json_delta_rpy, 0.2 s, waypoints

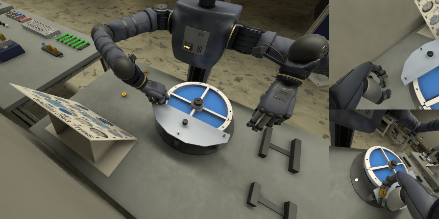R 459 -14 131, -1 -1 -100, -58 82 -1, 18, tips 15 31 123, 24 64 125, 6 65 124, -10 40 63, -21 39 57. L 440 350 243, 0 0 -100, -100 0 0, 31, tips 15 -24 124, 24 -70 126, 6 -70 125, -10 -40 66, -22 -39 59. Base. Camera 815 230 641, -52 -30 -80, -51 86 1

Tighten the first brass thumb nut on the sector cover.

{"right": {"position": {"x": -0.5, "y": -0.5, "z": 0.9}, "rotation": {"roll": 0.4, "pitch": -0.2, "yaw": -26.5}, "grip": 0.03, "thumb": {"thumb_x": 2.0, "thumb_y": 17.0, "thumb_z": -5.0}, "index": {"index_x": -1.0, "index_y": -11.0, "index_z": -3.0}, "middle": {"middle_x": -1.0, "middle_y": -9.0, "middle_z": -3.0}, "ring": {"ring_x": -0.1, "ring_y": 0.1, "ring_z": -2.3}, "little": {"little_x": 0.6, "little_y": 1.0, "little_z": -2.2}}, "left": {"position": {"x": -0.2, "y": 0.4, "z": -0.1}, "thumb": {"thumb_x": -0.8, "thumb_y": 0.1, "thumb_z": 0.0}, "index": {"index_x": 0.0, "index_y": -0.6, "index_z": 0.0}, "middle": {"middle_x": 0.0, "middle_y": 0.1, "middle_z": 0.0}, "ring": {"ring_x": 0.0, "ring_y": -0.2, "ring_z": 0.0}, "little": {"little_x": 0.0, "little_y": -0.1, "little_z": -0.2}}, "base": {"forward": 0.1, "left": 0.0, "turn_left": 0.0}}
